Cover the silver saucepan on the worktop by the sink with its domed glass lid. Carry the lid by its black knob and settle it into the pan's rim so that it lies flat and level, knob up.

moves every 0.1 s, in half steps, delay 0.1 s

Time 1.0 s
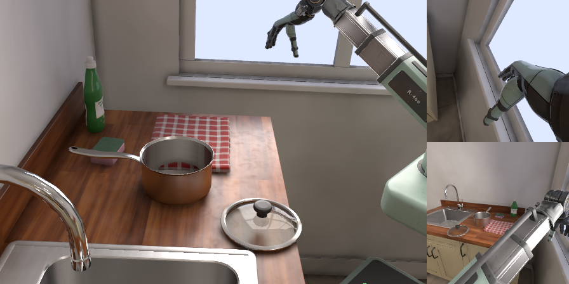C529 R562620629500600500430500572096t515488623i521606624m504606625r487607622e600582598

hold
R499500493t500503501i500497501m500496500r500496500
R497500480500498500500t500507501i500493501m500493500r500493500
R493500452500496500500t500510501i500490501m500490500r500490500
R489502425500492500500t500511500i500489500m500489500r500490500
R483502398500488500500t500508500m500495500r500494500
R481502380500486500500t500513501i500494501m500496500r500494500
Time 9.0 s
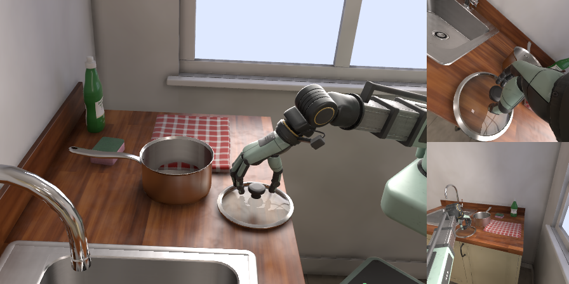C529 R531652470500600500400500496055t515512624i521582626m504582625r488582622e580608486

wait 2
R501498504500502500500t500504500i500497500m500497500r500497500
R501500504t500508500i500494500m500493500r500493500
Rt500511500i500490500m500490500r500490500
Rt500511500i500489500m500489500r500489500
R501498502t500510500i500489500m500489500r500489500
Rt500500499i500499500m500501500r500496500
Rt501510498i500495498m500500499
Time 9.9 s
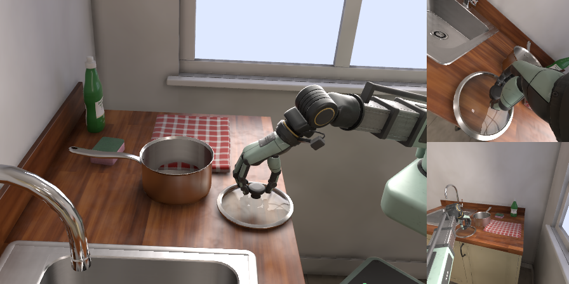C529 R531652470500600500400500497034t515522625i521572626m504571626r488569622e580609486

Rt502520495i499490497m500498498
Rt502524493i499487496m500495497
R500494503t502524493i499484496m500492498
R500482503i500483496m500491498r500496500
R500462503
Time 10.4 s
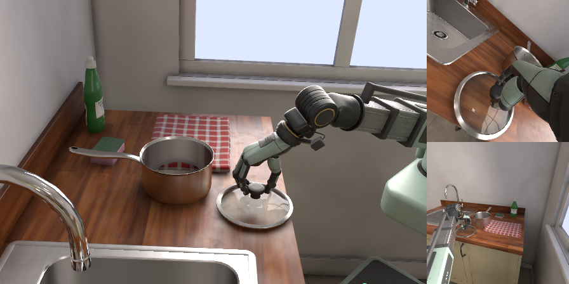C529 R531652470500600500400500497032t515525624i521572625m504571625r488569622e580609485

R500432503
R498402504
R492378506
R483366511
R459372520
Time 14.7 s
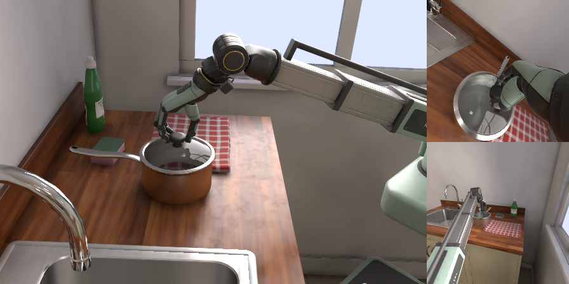C529 R484631489499600501400499497032t515524624i521571625m504570625r488565622e535589499

hold
hold
R501496502
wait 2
Rt501516496i499489498m501495499
Rt500504500i500497500m500499500
Rt500499500i500501500m500501500
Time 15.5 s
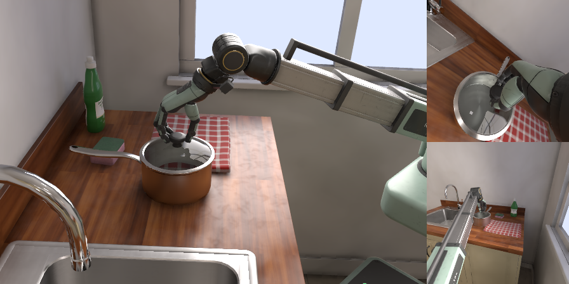C529 R484631488499600501400499497032t516524624i520572626m504570625r488565622e535588499

R501496502r500501500
Rt500500499i500501500r500502500
R501494502t500499500m500501500
R500484503t500497500i500503500m500504500r500504500
R500470503t500492500i500507499m500508499r500510500
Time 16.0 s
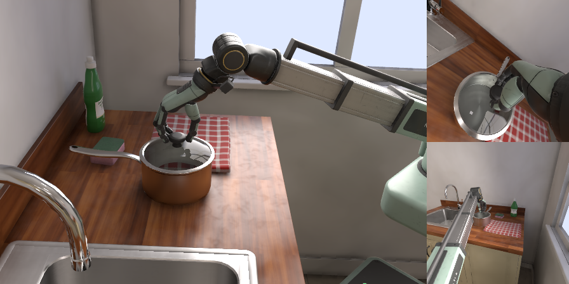C529 R484630488499600501400499497037t515521624i521574626m504573625r488566622e535588499

R502448503t500490500i500510499m500512499r500516500
R505430503t500488500i500511500m500511500r500517500
R518412503t500489500i500510500m500510500r500515500
R532400502499500498500i500506500
R547408504m500503500
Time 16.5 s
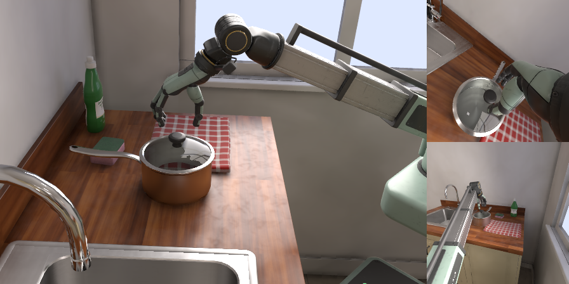C529 R485618488499600501400499497066t515507624i521588625m504588625r488587622e535579499

R552422504
R548446505
R537464504
R522480503
hold
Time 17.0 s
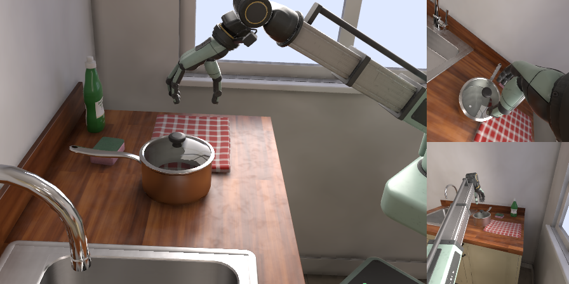C529 R494605489500600500400500497070t515504624i521589625m503589625r488590622e543567499

hold
hold
hold
hold
hold
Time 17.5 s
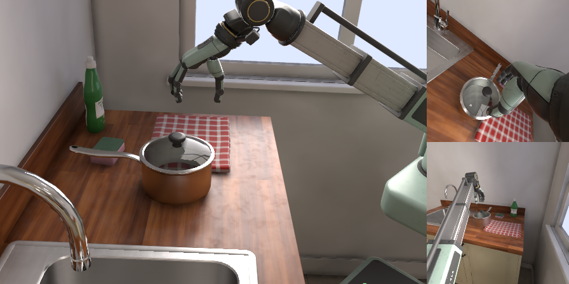C529 R495605489500600500400500497070t515504624i521589625m503589625r488590622e544566499

hold
hold
hold
hold
hold
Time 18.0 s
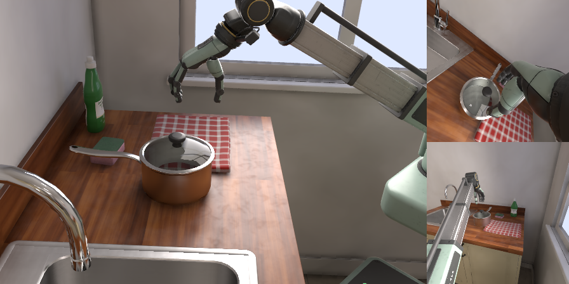C529 R495605489500600500400500497070t515504624i521589625m503589625r488590622e544566499

done
